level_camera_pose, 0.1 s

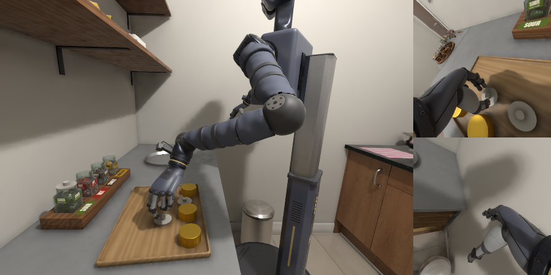R 236 174 1387, 0 100 0, -78 0 63, 96, tips 15 -12 123, 21 106 124, 4 106 125, -13 107 122, -28 104 102. L -128 347 507, 0 100 0, 50 0 87, 28, tips 15 -25 125, 24 -68 126, 7 -68 126, -10 -40 66, -22 -39 60. Base. Camera 395, 1 22 98, 100 -2 0
R559544597500600500422500563096t500500500i500500500m500500500r500500500l500500500 L468587377500600500550500587028t500500500i500500500m500500500r500500500l500500500 B500500500

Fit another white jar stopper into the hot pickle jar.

L468587377500600500550500587026t500497500i500503500m500503500
